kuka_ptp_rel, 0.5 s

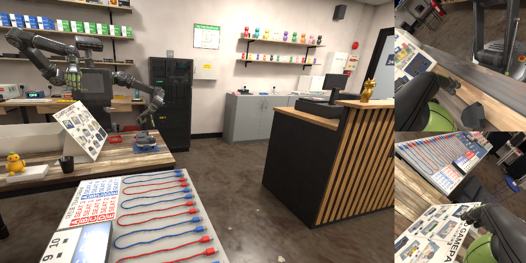R joints 142 24 -114 115 96 -68 87, 424 -45 1107, 0 0 -100, 100 0 0, 96, tips 15 -12 123, 21 106 124, 4 106 125, -13 107 122, -28 104 102. L joints 41 64 -45 89 106 -96 -100, 371 347 818, 0 2 -100, 50 87 2, 96, tips 15 12 123, 23 -105 125, 6 -100 126, -10 -40 66, -21 -39 59. Torso joints 379. Base. Camera 1749 125 1244, -85 41 -32, 42 91 4

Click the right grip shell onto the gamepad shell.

L: PTP_REL {A1 -0.31, A2 -0.54, A3 -0.25, A4 -0.44, A5 -0.49, A6 0.33, A7 -0.49}
L: GRIP(71.8)
L: SET_thumb({thumb_x 0.0, thumb_y -16.7, thumb_z 1.8})
L: SET_index({index_x -0.3, index_y 13.8, index_z 1.2})
L: SET_middle({middle_x -0.3, middle_y 15.8, middle_z 0.5})
